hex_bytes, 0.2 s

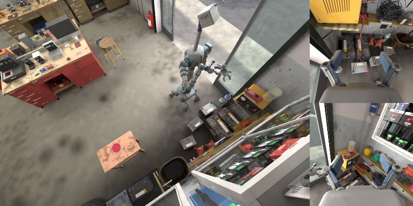R 605 1215 885, 96 7 -26, -22 -30 -93, 96. L 947 1799 1130, 25 50 -83, -91 -17 -37, 96. Base. Camera 2791, -8 91 41, 100 9 0

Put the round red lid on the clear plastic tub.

8037FB8028008008000007FF7FD7FE8008008000007956AA800
